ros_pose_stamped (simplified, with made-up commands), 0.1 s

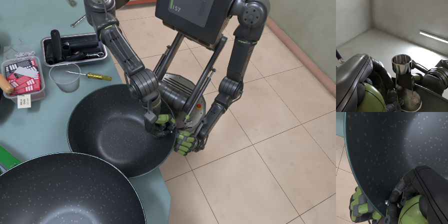R 483 174 81, -39 74 -55, 47 -36 -81, 0, tips 16 35 106, 19 54 108, 7 44 67, -10 42 60, -21 40 54. L 489 177 85, 37 -80 48, -44 -60 -66, 0, tips 18 -37 106, 19 -56 108, 6 -44 75, -10 -40 68, -21 -39 60. Camera 849 244 750, -53 -15 -83, -48 86 16
right_pose: {position: {x: 0.4828, y: 0.1745, z: 0.0812}, orientation: {x: -0.821, y: -0.316, z: 0.056, w: 0.471}}
right_gripper: {position: 0.0000}
right_thumb: {thumb_x: 0.0164, thumb_y: 0.0350, thumb_z: 0.1062}
right_index: {index_x: 0.0188, index_y: 0.0542, index_z: 0.1078}
right_middle: {middle_x: 0.0066, middle_y: 0.0442, middle_z: 0.0672}
right_ring: {ring_x: -0.0103, ring_y: 0.0416, ring_z: 0.0595}
right_little: {little_x: -0.0214, little_y: 0.0404, little_z: 0.0540}
left_pose: {position: {x: 0.4887, y: 0.1767, z: 0.0845}, orientation: {x: 0.277, y: -0.428, z: 0.852, w: 0.122}}
left_gripper: {position: 0.0000}
left_thumb: {thumb_x: 0.0179, thumb_y: -0.0366, thumb_z: 0.1055}
left_index: {index_x: 0.0189, index_y: -0.0564, index_z: 0.1078}
left_middle: {middle_x: 0.0063, middle_y: -0.0442, middle_z: 0.0754}
left_ring: {ring_x: -0.0097, ring_y: -0.0397, ring_z: 0.0677}
left_little: {little_x: -0.0214, little_y: -0.0390, little_z: 0.0600}

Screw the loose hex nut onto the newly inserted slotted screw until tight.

right_pose: {position: {x: 0.4828, y: 0.1747, z: 0.0809}, orientation: {x: -0.821, y: -0.316, z: 0.056, w: 0.472}}
right_thumb: {thumb_x: 0.0174, thumb_y: 0.0390, thumb_z: 0.1042}
right_index: {index_x: 0.0192, index_y: 0.0519, index_z: 0.1073}
right_middle: {middle_x: 0.0066, middle_y: 0.0442, middle_z: 0.0671}
right_ring: {ring_x: -0.0104, ring_y: 0.0418, ring_z: 0.0594}
right_little: {little_x: -0.0216, little_y: 0.0403, little_z: 0.0538}
left_pose: {position: {x: 0.4890, y: 0.1766, z: 0.0841}, orientation: {x: 0.277, y: -0.428, z: 0.852, w: 0.122}}
left_thumb: {thumb_x: 0.0149, thumb_y: -0.0406, thumb_z: 0.1045}
left_index: {index_x: 0.0208, index_y: -0.0523, index_z: 0.1057}
left_middle: {middle_x: 0.0062, middle_y: -0.0442, middle_z: 0.0755}
left_ring: {ring_x: -0.0097, ring_y: -0.0397, ring_z: 0.0678}
left_little: {little_x: -0.0211, little_y: -0.0391, little_z: 0.0594}
